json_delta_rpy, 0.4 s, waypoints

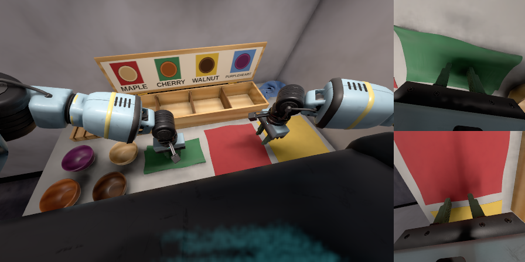R 380 -345 75, -1 -1 -100, 100 0 -1, 40. L 401 37 25, -1 0 -100, 0 100 0, 38. Base. Head -12 55. Camera 145 -14 553, 56 -11 -82, -20 -98 0

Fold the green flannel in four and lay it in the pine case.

{"right": {"position": {"x": -0.1, "y": 0.0, "z": -0.4}}, "left": {"position": {"x": -0.2, "y": -0.5, "z": -13.4}, "rotation": {"roll": -0.1, "pitch": -0.1, "yaw": -0.1}}, "base": {"forward": 0.0, "left": -0.1, "turn_left": 0.0}}
